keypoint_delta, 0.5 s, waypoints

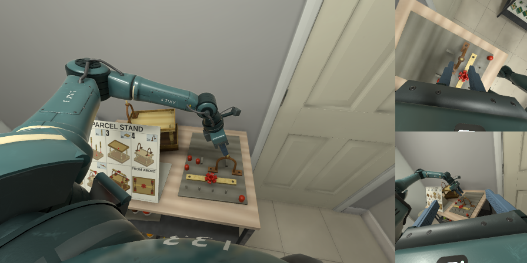R 370 211 43, -49 7 87, 87 12 48, 110. L 101 424 399, 36 93 5, 11 1 -99, 35. Base. Head 34 40. Camera 1411, 0 65 76, 100 0 0

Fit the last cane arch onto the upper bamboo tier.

L521555504501499497501500497 B500500500 E499500
